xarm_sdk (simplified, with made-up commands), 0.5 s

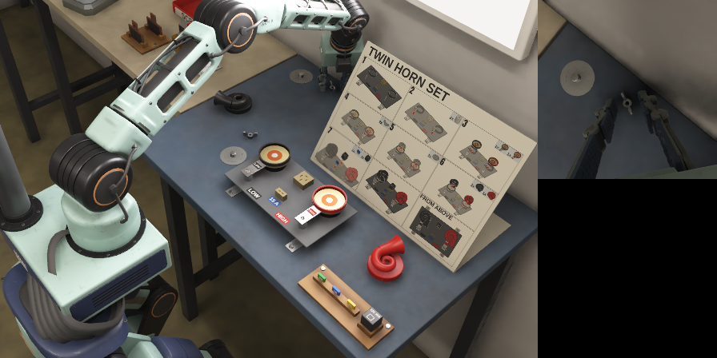R 751 113 25, 20 28 -94, 81 -59 0, 38. Base. Camera -252 -791 1056, 46 52 -72, 76 -65 1
arm.set_servo_cartesian([751.1, 112.6, 24.6, -179.9, -20.2, 54.0])
arm.set_gripper_position(235)
base.move(0.0, 0.0, 0.0)

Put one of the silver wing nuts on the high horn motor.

arm.set_servo_cartesian([750.4, 112.3, 23.3, -179.8, -19.7, 53.9])
arm.set_gripper_position(1)
